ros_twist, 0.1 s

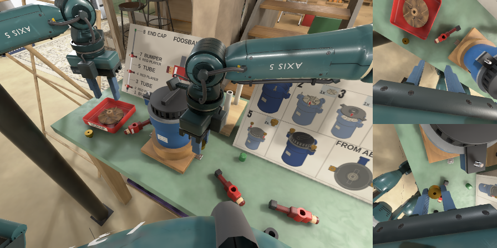R 384 37 173, 0 0 -100, 94 -33 0, 27. L 480 322 208, -1 0 -100, 4 -100 0, 46. Base. Head 11 46. Camera 109 16 522, 68 14 -72, 20 -98 0

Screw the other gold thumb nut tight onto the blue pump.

right_twist: {linear: {x: 0.111, y: -0.003, z: 0.119}, angular: {x: 0.01, y: 0.00, z: 0.66}}
right_gripper: {position: 0.000}
left_twist: {linear: {x: -0.016, y: 0.200, z: -0.136}, angular: {x: -0.05, y: -0.04, z: 0.40}}
left_gripper: {position: 0.046}
cmd_vel: {linear: {x: 0.000, y: 0.000}, angular: {z: 0.00}}
head: {pan: 0.00, tilt: 0.00}
